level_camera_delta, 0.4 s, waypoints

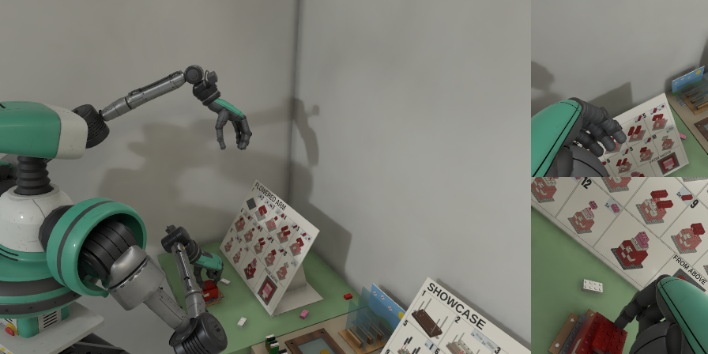R -151 821 1101, 0 100 2, 87 -1 50, 16, tips 15 26 124, 15 68 125, 7 45 63, -10 43 56, -22 42 51. L -80 378 1146, 5 94 -35, -91 -10 -40, 45, tips 15 -17 124, 21 -77 125, 4 -77 125, -13 -77 122, -28 -80 109. Base. Camera 878, 1 38 92, 100 -3 0

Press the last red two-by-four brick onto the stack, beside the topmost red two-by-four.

R499500497500500500504t500497500i500503500m500500501r500500500l500500501 L501500501500500500501t500500500i500500500m500500500l500500500
